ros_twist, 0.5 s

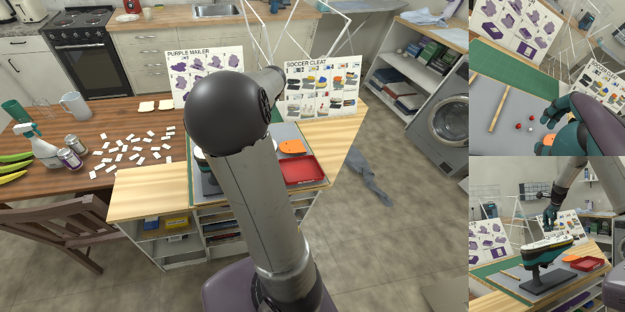R 575 -149 255, -1 2 -100, 91 -41 -2, 27, tips 15 26 124, 23 68 125, 6 68 125, -10 40 66, -21 39 59. Base. Camera 16 129 754, 62 -20 -76, -31 -95 0

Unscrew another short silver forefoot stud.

twist: {linear: {x: -0.042, y: 0.063, z: 0.006}, angular: {x: -0.02, y: 0.00, z: -1.72}}
gripper: {position: 0.027}
thumb: {thumb_x: 0.000, thumb_y: 0.000, thumb_z: 0.000}
index: {index_x: 0.000, index_y: 0.000, index_z: 0.000}
middle: {middle_x: 0.000, middle_y: 0.000, middle_z: 0.000}
ring: {ring_x: 0.000, ring_y: 0.000, ring_z: 0.000}
little: {little_x: 0.000, little_y: 0.000, little_z: 0.000}
cmd_vel: {linear: {x: 0.000, y: 0.000}, angular: {z: 0.000}}
